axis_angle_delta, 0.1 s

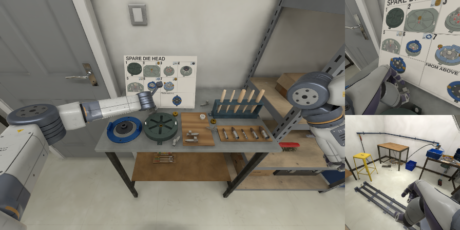R 311 -450 1054, 7 -49 -87, -98 -19 2, 27, tips 15 17 124, 15 76 125, 6 44 74, -10 40 66, -21 39 60. L 723 110 891, 37 -36 -86, -69 -72 0, 13, tips 15 -27 125, 16 -67 126, 6 -43 74, -10 -40 66, -21 -39 59. Base. Head 0 43. Camera 133 0 1381, 73 0 -68, 0 -100 0

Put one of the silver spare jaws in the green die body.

right position: 0.0 0.0 0.0; gripper: 2.8; thumb: 0.0 0.0 0.0; index: 0.0 0.0 0.0; middle: 0.0 0.0 0.0; little: 0.0 0.0 0.0
left position: 0.0 0.0 -0.8; rotation: -0.34 -0.21 -0.92 0.3; gripper: 1.2; thumb: 0.0 -0.3 0.0; index: 0.0 0.3 0.0; middle: 0.0 0.0 0.0; ring: 0.0 -0.1 -0.1; little: 0.0 0.0 0.0
head: -0.1 0.0
